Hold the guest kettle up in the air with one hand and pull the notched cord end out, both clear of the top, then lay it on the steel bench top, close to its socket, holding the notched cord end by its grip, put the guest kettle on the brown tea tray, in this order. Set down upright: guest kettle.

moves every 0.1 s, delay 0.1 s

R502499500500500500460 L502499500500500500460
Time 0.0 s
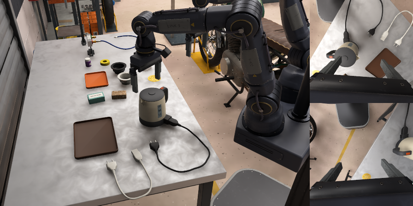C536 R546653550500600500433500426110e624582547 L492652480500600500433500426110e564580451

R502501499501500501460 L502500501500499501460
R503504498501500502460 L503501504500496502460
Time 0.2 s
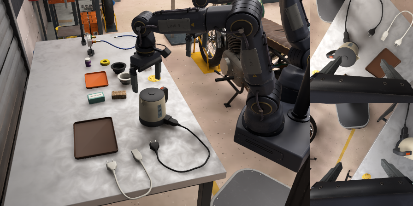C536 R546653550500600500433500426109e624582547 L492652480500600500433500426110e564580451

R504507497502499503460 L504502508500492504500
R505509497503499504468 L506504511499489505460
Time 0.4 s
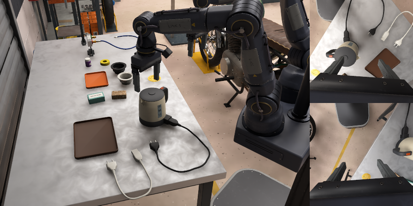C536 R547654549499600501433500426080e625582547 L493653481499600500436499423089e564579450

R506512495504499505500 L507506514499486506473
R506514493504499506500 L508507516500484507500
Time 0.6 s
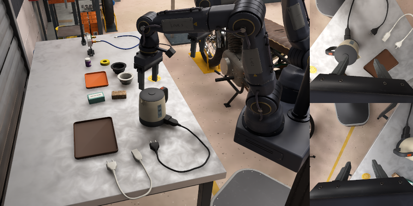C536 R547656548495600504434500425055e626581546 L494654484495600499443496418065e565579450

R507517492505499506500 L509507517500482508500
R508520491506499507500 L509507517499482508500
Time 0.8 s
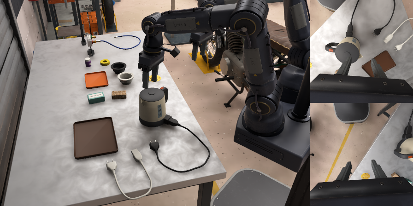C536 R548659547491599507434499425055e629580545 L495656487490599498454493412055e567578450

R508521490507498509500 L508508517499482508500
R509522490507498509500 L508508517500482508500
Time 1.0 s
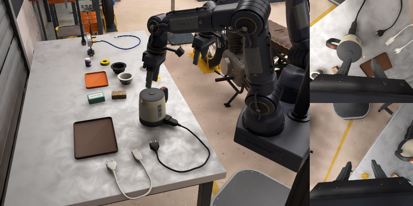C536 R550664545486598511435500424055e631579543 L497658491484599495466490406055e568578450

R509522490507499509500 L509507517500482508500
R508522490507499509500 L509507517499482508500
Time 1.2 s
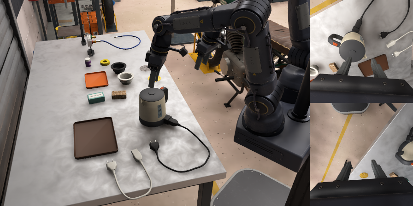C536 R551669543480597516436499423055e633577540 L498660494479598493479488403055e568578451

R508519491507498508500 L509507517499483508500
R507517492506498506500 L509508517499482509500
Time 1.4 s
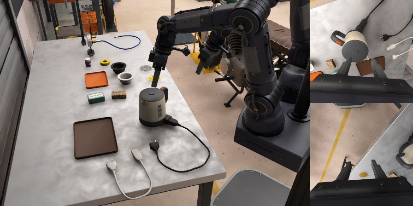C536 R553673541473594521437499423055e634577537 L500661498475596489492487401055e567578452

R506514494505499505500 L509507516500482509500
R505512495504500505500 L509508516500482508500
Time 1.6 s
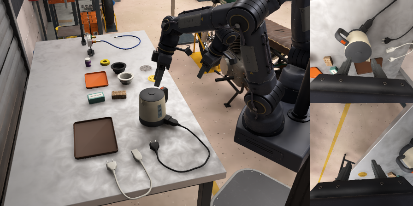C536 R554677539469592524438500422055e635577533 L501663501471594485506486401055e566578454

R505509496503499504500 L509507516500482508500
R504507497502499503500 L510507517499481508500
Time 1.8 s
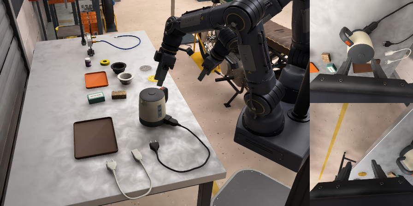C536 R555679538466590527438500422055e635577529 L503665504468593481519487403055e565578457

R503503498 L510507516499482508500
L510507516499482508500
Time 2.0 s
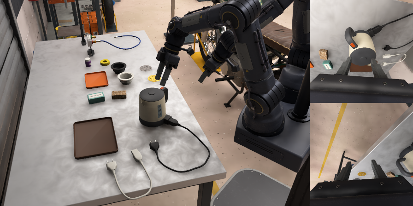C536 R555681537465589528438500421055e636578527 L505666508465591476533488406055e563579461

L510507516500482508500
L510507516500482508500
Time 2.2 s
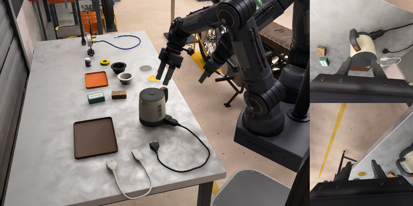C536 R555681537464589528438500421055e636578526 L507668511463588471545489412055e561579466

L510507516499482508500
L510507516499482508500
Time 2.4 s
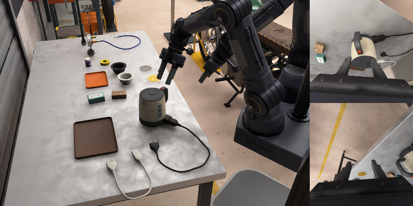C536 R555681537464589528438500421055e636578526 L508670514463586466557492418055e560580471

L510507515499483508500
L509506513500485507500
